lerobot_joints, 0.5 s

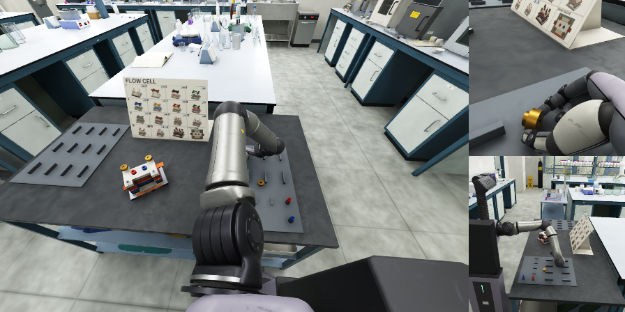R joints 147 75 -96 87 -84 93 82, 85 -544 23, 56 45 -69, 63 -78 0, 11, tips 13 23 105, 13 56 105, 5 36 62, -9 34 55. Torso joints 715. Base. Head -86 49. Camera 55 -81 605, 5 -66 -75, -100 -7 0
{"j1.pos": 147.2, "j2.pos": 75.2, "j3.pos": -96.2, "j4.pos": 87.1, "j5.pos": -84.3, "j6.pos": 93.1, "j7.pos": 82.0, "grip.pos": 14, "thumb_x.pos": 12.9, "thumb_y.pos": 22.7, "thumb_z.pos": 104.6, "index_x.pos": 13.0, "index_y.pos": 56.3, "index_z.pos": 105.2, "middle_x.pos": 5.5, "middle_y.pos": 36.4, "middle_z.pos": 61.5, "ring_x.pos": -8.6, "ring_y.pos": 33.9, "ring_z.pos": 55.0, "t1.pos": 715.2, "forward.pos": 0.0, "left.pos": 0.0, "turn_left.pos": 0.0, "pan.pos": -85.9, "tilt.pos": 48.8}

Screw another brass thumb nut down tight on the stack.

{"j1.pos": 147.3, "j2.pos": 75.2, "j3.pos": -96.2, "j4.pos": 87.1, "j5.pos": -84.3, "j6.pos": 93.1, "j7.pos": 82.0, "grip.pos": 0, "thumb_x.pos": 13.9, "thumb_y.pos": 39.3, "thumb_z.pos": 99.4, "index_x.pos": 14.5, "index_y.pos": 39.8, "index_z.pos": 100.1, "middle_x.pos": 5.5, "middle_y.pos": 36.5, "middle_z.pos": 55.8, "ring_x.pos": -8.6, "ring_y.pos": 33.9, "ring_z.pos": 50.0, "t1.pos": 715.2, "forward.pos": 0.1, "left.pos": 0.2, "turn_left.pos": 0.0, "pan.pos": -85.8, "tilt.pos": 48.8}
